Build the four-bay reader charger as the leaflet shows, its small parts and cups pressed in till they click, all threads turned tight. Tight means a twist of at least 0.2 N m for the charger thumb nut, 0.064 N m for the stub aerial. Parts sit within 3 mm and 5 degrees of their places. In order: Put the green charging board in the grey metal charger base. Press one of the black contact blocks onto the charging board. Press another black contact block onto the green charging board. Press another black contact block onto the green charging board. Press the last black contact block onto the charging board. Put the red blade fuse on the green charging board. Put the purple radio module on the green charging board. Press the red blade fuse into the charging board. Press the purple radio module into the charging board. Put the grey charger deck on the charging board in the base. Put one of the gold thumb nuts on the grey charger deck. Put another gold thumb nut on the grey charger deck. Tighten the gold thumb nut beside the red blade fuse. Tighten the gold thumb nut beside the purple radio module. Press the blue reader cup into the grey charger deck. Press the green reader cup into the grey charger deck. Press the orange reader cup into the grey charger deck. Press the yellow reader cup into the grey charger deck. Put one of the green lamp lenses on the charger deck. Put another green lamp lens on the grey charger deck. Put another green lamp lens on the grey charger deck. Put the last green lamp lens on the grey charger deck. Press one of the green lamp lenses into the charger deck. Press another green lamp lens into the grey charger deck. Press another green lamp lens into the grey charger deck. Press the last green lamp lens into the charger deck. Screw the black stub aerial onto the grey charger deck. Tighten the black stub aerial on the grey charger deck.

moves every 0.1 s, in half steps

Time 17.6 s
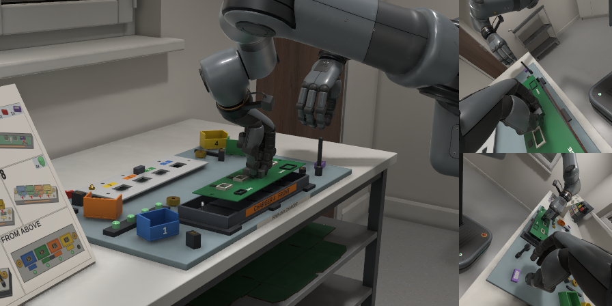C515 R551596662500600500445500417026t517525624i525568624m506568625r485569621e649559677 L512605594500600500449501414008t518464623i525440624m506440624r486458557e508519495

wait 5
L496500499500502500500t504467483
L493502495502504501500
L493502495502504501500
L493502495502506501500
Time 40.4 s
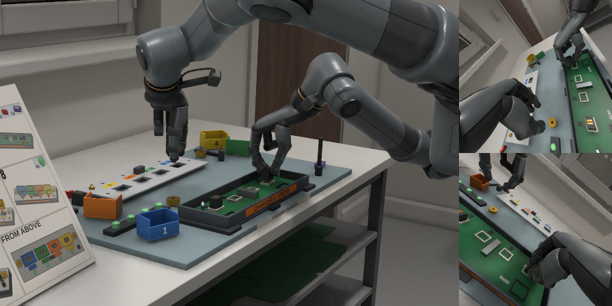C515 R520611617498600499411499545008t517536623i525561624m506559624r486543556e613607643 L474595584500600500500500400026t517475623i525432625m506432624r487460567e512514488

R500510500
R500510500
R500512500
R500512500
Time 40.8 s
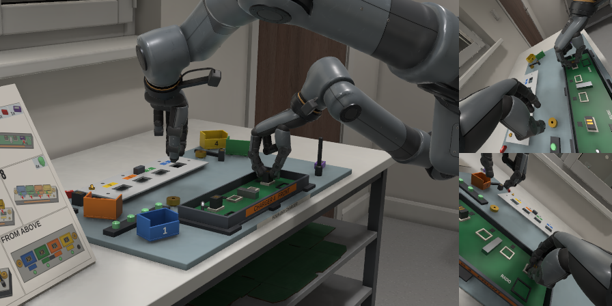C515 R520612617498600499410498545008t517536623i525560624m506559624r486543556e614607643 L474595584500600500500500400026t517475623i525432625m506432624r487460567e512514488

R500516500
R500520500
R500524500
R500528500
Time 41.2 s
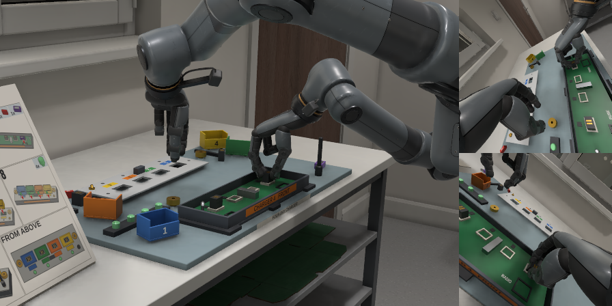C515 R520613617497600499411497545008t517536623i525560624m506559624r486543556e615607643 L475595584500600500500500400026t517475623i525432625m506432624r487460567e512514488

R500532500499500497500t504530486i499485494m500486493
R499536502
R499540502 L495502502500500500500
R499544502
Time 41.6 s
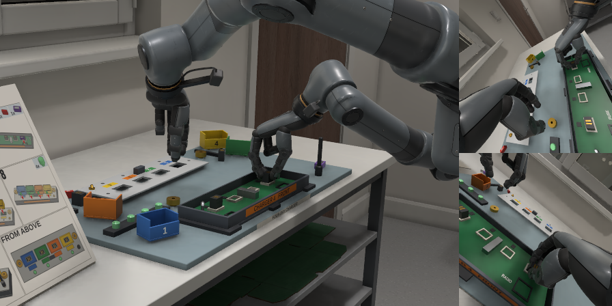C515 R520613617495600499411496545007t517536623i525560624m506559623r486543556e615608643 L475595584500600500500500400026t517475623i525432625m506432624r487460567e512514488

R495504502500500500500 L495504502
R497502501500500496500
hold
hold
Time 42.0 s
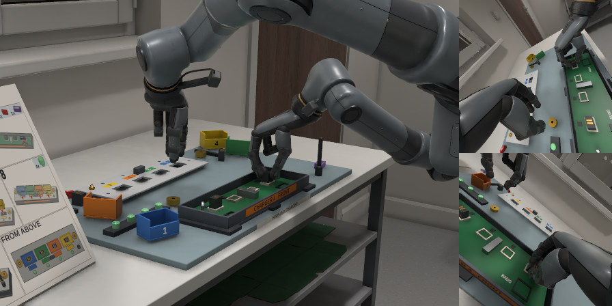C515 R520613617497600499411498545008t517535623i525560624m506559624r486543556e615608643 L474595584500600500500500400026t517475623i525432625m506432624r487460567e512514488

hold
hold
R500502500499500497500t503526489i499488495m500488494 L497502501500496500500
R500500500t501511497i500495499m500495498 L494502500500490500500
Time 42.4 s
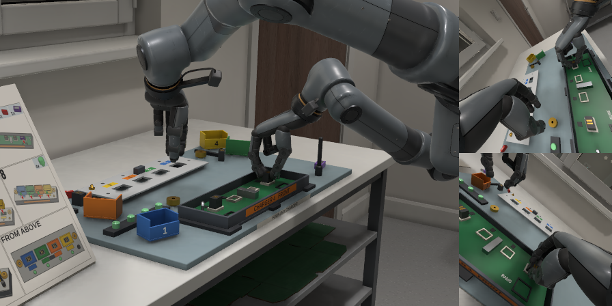C515 R520613617497600499411498545008t517536623i525561624m506559624r486543556e614608643 L474595584500600500501500400026t517475623i525432625m506432624r487460567e512514488

R500498500t500499500i500499500m500499500 L487500500500478500500
R500496500t500499500i500501500m500501500 L481500499500464500500
R500492500t500499500i500501500m500502500 L475502499500452500500e512458519
R500486500t500499500i500502500 L470500500500448500500e513452528
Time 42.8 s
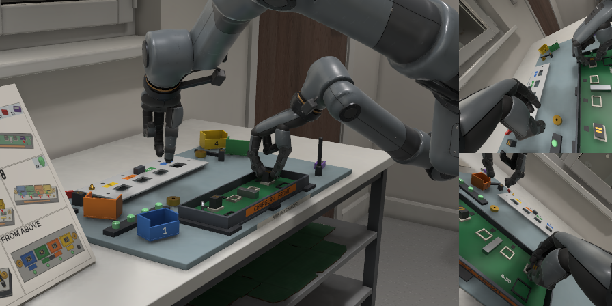C515 R520612617498600499411499545013t517533623i525562624m506561624r486543556e614607643 L470596584500600500526500404026t517475623i525432625m506432624r487460567e514509490

R499480502t500497500i500504500m500504500 L470498500500446500500e507472520
R497474507500498500500t500495500r500499502 L470500500501442498500e498504499
R492474516500496500500t500496500r500499505 L468502499501440498500e488532487
R481484538500492500500t500496500i500502500m500504500r500499505 L463500497500434500500e483544489
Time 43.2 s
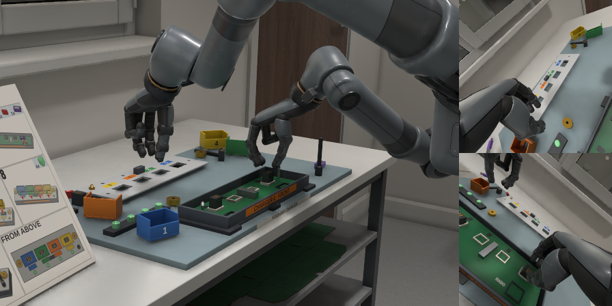C515 R519607618498600499410499543021t517529623i525566624m506565624r487542558e611606644 L464595584501600500564499423026t517475623i525432625m506432624r487460567e514508491

R469494565500486500500t500497500i500502500r500499505 L460500498499430502500
R460500590502480501500r500499505 L460500500499430502500
R452502604503476499500r500499504 L461500502500430500500
R450500610501476498500r500499503 L461500500500430500500
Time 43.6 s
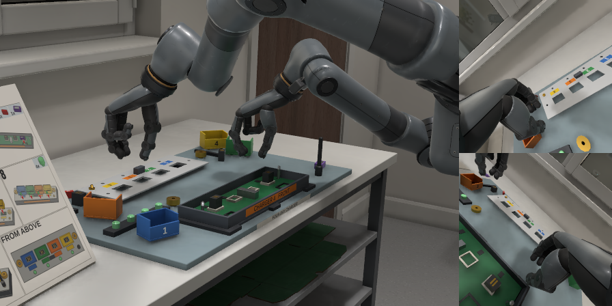C515 R511606637499600499405499530026t517526623i525568625m506568624r487541565e611602651 L455595583501600500594499466026t517475623i525432625m506432624r487460567e510513496

R448498609500476500500 L462500499500430500500e486500559
R449500607501476503500 L462500499499430502500e488500566
R454502600502476501500 L462500499499430502500e490506571
R463512580502482501500 L462502499500430500500e492514574
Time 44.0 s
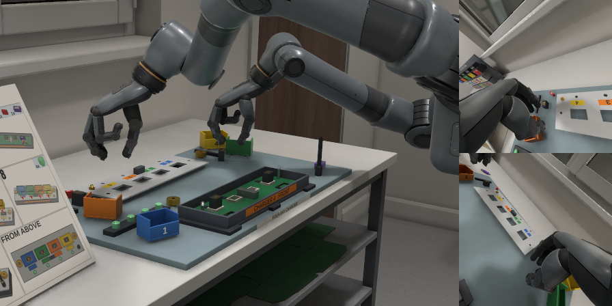C515 R500606660500600499401500512026t517526623i525568625m506568624r487540566e607593658 L446595583500600500598500519026t517475623i525432625m506432624r487460567e508513509

R472518558502488501500 L460504498498430499500e493524576
R484518532501494503500 L460514498498430499500e494536583
R495516513 L462526499500430500500e497548587
R501510503500498500500 L464538499500434500500
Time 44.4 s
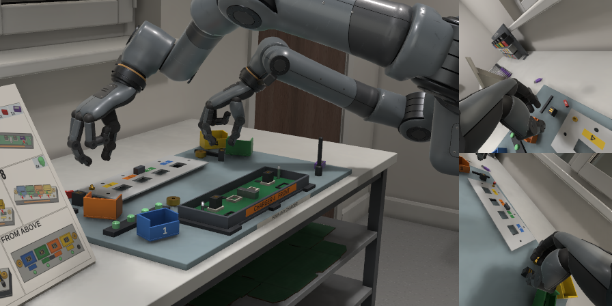C515 R496610668499600500400499506026t517526623i525568625m506568624r487540566e605591660 L437598582500600501575499567026t517475623i525432625m506432624r487460567e506521527

L466548500497440501500
L475550499497456501500
L483542500499472502500
L490526498501486503500
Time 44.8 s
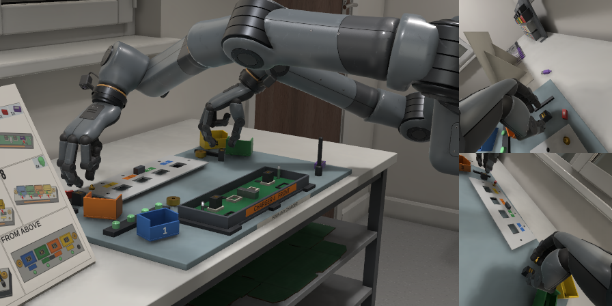C515 R496610668500600500400500505026t517526623i525568625m506568624r487540566e605591660 L432609582501600500547500588026t517475623i525432625m506432624r487460567e509538543

L496512499
L499504497500498500500
hold
hold
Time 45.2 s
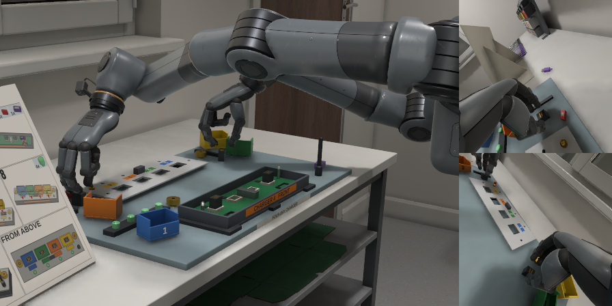C515 R497610668500600500400500505026t517526623i525568625m506568624r487540566e605591660 L432611582501600500545500589026t517475623i525432625m506432624r487460567e510541545

hold
L498498499
hold
hold
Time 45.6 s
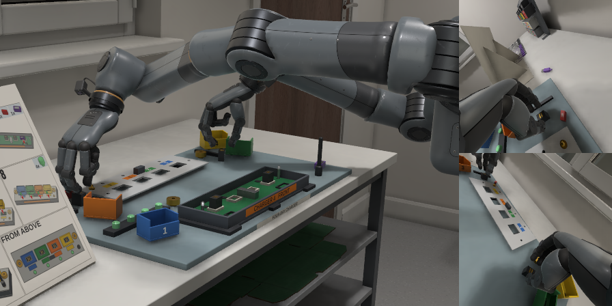C515 R497610668500600500400500505026t517526623i525568625m506568624r487540566e605591660 L432611582500600500545500589026t517475623i525432625m506432624r487460567e510541545

hold
R500504500 L498502499
R501508503 L495508496
R501518503 L497516497499500502500
R502522501t500502500i500498500m500498500 L499522497t500498500i500504499m500502500
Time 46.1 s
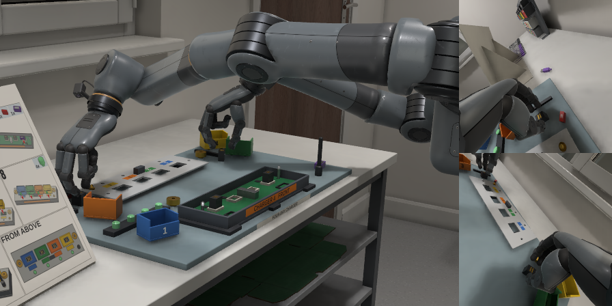C515 R497612669500600500400500505026t517526623i525568625m506568624r487540566e605591659 L431612581500600500545500589026t517475623i525432625m506432624r487460567e510543546

R500518500502500501500t500504500i500496500m500495500 L498520499t500496500i499506499m500505500
R500510500t500504500i500496500 L498510499
Rt500504500i500495500m500495500 L500504500t500496500i500504500m500505500
Rt500503500i500495500m500495500 Li500503500m500505500
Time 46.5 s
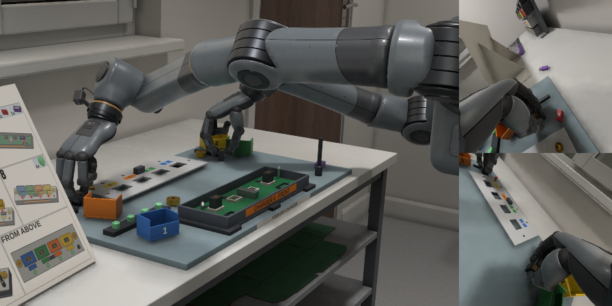C515 R497615669500600500400500505017t517530623i525563625m506563624r487540566e606592659 L431615581500600500545501589016t517470623i525438624m506437624r487460567e511545547

R500500500t500503500i500495500m500495500 Lt500497500i500503500m500505500
Rt500503500i500495500m500495500 Lt500497500i500504500m500505500
Rt501500500i500499500m500499500 Lt500501500m500501500
Rt501512497i500495498m500495498r500500499 Lt500494498i500501499m500503498
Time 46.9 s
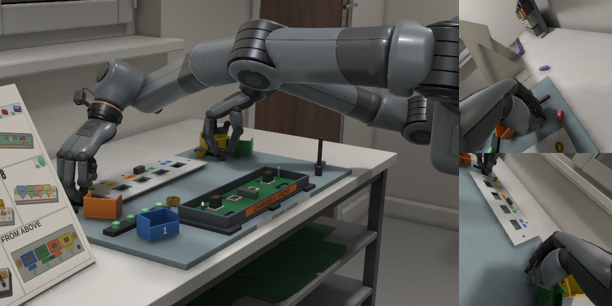C515 R497615669500600500400500505012t517531624i525559625m506559625r487540566e606592659 L431615581500600500545501589012t517470624i525441625m506442625r487460567e511545547

Rt503524491i499489495m500490494r500500497 Lt502482494i500506497m500508496r500500498
Rt504531486i499485493m500486492 Lt503471488i499512495m500513493r500500497
R500496500i499485494r500500497 L500496500t503470488i499514495m500514493r500500497
R500492500i499484494m500486493r500500497 L500490500t503472488i499515494r500500497
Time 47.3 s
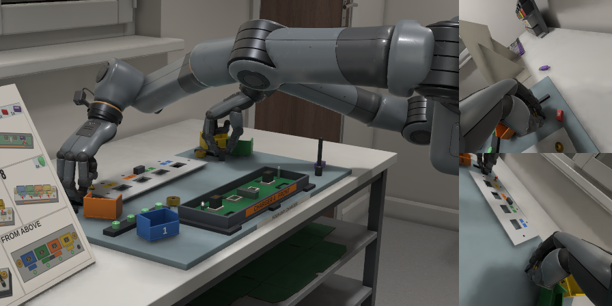C515 R497615669500600500400500505008t517534623i525559624m506558624r487540563e606592659 L431615581500600500545501589008t517466623i525441624m506442624r487460564e511545547

R501476498500498500500t503529487r500500497 L504476500502502501500r500500497
R502458494500496500500r500500497 L511458500500506500500r500500497
R503442482500486500500 L525450501500516500500r500500497e483424453
R505440470500472500500r500501497 L544458502500528500500e485412437
